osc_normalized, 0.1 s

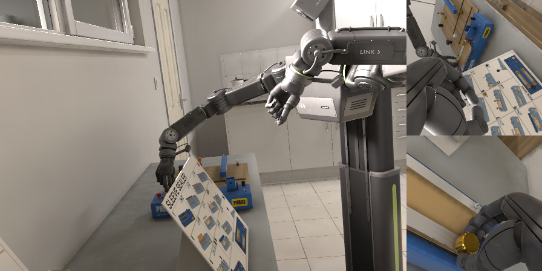R 572 -326 84, -1 -1 -100, 60 80 -1, 22, tips 12 22 105, 20 56 106, 5 57 105, -8 34 55, -18 32 49. L 470 268 368, 57 -2 -82, 34 92 21, 0, tips 15 -31 91, 16 -48 92, 6 -37 62, -8 -34 56, -18 -33 50. Base. Camera 1009 1031 535, -40 -90 -18, -90 42 -13

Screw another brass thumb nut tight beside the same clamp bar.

[-0.003, 0.001, 0.002, 0.008, -0.004, 0.051, 0.88, 0.001, 0.018, -0.001, 0.000, -0.012, 0.001, 0.003, -0.012, -0.002, 0.000, 0.000, 0.000, 0.000, 0.000, 0.000, 0.002, 0.000, -0.001, 0.000, 0.000, 0.000, 1.00, 0.000, 0.000, 0.000, 0.000, 0.000, 0.000, 0.000, 0.000, 0.000, 0.000, 0.000, 0.000, 0.000, 0.000, 0.000, 0.000, 0.000, 0.000]
